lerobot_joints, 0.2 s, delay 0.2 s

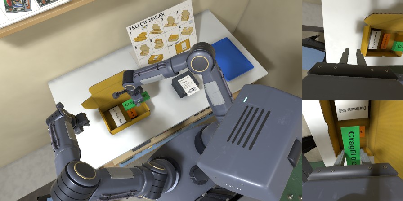R joints -26 52 16 86 -33 61 -30, 448 68 117, 0 -1 -100, 100 -3 0, 44. L joints 35 16 18 101 -17 54 -11, 441 354 172, 13 -14 -98, -3 -99 14, 24. Torso joints 579. Base. Camera 30 188 1078, 36 -18 -92, -52 -86 -3
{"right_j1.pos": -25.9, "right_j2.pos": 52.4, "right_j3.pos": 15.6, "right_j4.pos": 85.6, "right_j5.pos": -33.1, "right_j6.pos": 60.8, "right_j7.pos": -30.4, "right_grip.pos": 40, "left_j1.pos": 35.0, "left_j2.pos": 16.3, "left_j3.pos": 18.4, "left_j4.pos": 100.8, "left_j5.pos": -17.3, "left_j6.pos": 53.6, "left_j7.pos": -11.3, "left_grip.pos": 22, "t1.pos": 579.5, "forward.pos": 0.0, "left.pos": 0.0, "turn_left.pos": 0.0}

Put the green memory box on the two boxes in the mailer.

{"right_j1.pos": -33.1, "right_j2.pos": 64.1, "right_j3.pos": 15.4, "right_j4.pos": 72.2, "right_j5.pos": -32.7, "right_j6.pos": 63.1, "right_j7.pos": -27.0, "right_grip.pos": 31, "left_j1.pos": 35.0, "left_j2.pos": 16.3, "left_j3.pos": 18.4, "left_j4.pos": 100.8, "left_j5.pos": -17.3, "left_j6.pos": 53.6, "left_j7.pos": -11.2, "left_grip.pos": 22, "t1.pos": 579.4, "forward.pos": 0.1, "left.pos": -0.2, "turn_left.pos": 0.0}
